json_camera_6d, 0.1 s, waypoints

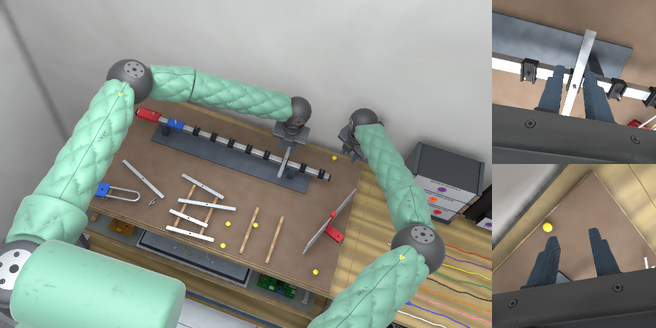R 363 -33 1616, -1 47 88, 64 68 -35, 36. L 140 -54 1569, -7 51 86, 94 31 -11, 24. Camera 1455, 7 -51 -86
{"right": {"position": [0.363, -0.033, 1.616], "rotation": [0.766, -0.563, 0.311, 0.643, 0.681, -0.352], "gripper": 0.036}, "left": {"position": [0.140, -0.054, 1.569], "rotation": [0.322, -0.803, 0.501, 0.944, 0.312, -0.107], "gripper": 0.024}}

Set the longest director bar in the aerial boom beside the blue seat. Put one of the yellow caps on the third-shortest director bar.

{"right": {"position": [0.352, -0.038, 1.630], "rotation": [0.766, -0.588, 0.260, 0.642, 0.682, -0.351], "gripper": 0.036}, "left": {"position": [0.127, -0.063, 1.553], "rotation": [0.333, -0.800, 0.500, 0.940, 0.321, -0.114], "gripper": 0.032}}
